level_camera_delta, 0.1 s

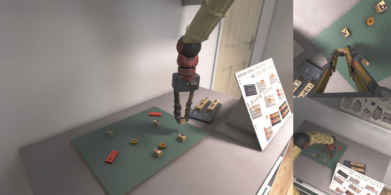R 143 360 624, -1 100 0, -99 -1 -13, 23. Base. Camera 445, 0 40 91, 100 1 0

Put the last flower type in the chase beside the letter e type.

R548500545501524499496 B500500500
